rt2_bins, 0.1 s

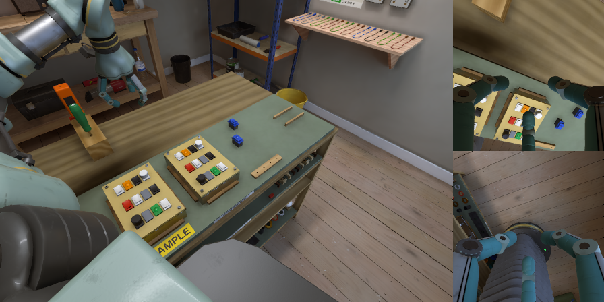R 444 -333 148, 0 0 -100, -89 -46 0, 38, tips 0 -27 146, 23 14 146, -23 13 147. L 370 594 242, 11 11 -99, 74 65 16, 60, tips 0 38 146, 33 -19 147, -33 -19 147. Base. Head 36 46. Camera 90 48 583, 56 41 -72, 58 -81 0

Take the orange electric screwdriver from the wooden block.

0 128 128 128 128 128 128 187 128 128 128 128 128 128 128 128 128 123 146 129 129 125 141 148 128 128 128 128 128 128 128 128 128 128 128 128 128 128
